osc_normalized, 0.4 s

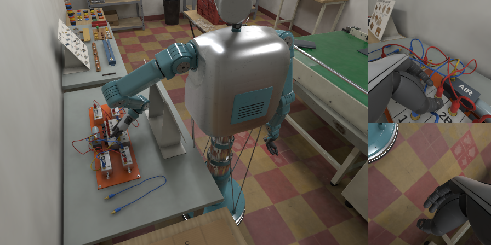R -22 -415 569, -68 -22 -70, 73 -11 -67, 25, tips 15 27 124, 21 67 125, 4 67 126. L 207 552 881, 28 66 -69, 92 -40 0, 19, tips 15 -23 125, 15 -69 126, 6 -44 77. Base. Camera -797 554 1795, 69 -28 -67, -36 -93 2

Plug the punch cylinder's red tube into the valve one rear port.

[0.000, 0.000, 0.000, 0.000, 0.000, 0.000, 0.47, 0.000, 0.000, 0.000, 0.000, 0.000, 0.000, 0.000, 0.000, 0.000, -0.045, -0.013, 0.202, -0.066, -0.017, 0.231, 1.00, 0.007, -0.098, -0.021, 0.014, 0.087, -0.020, 0.000, 0.012, -0.015, 0.000, 0.000, 0.000]
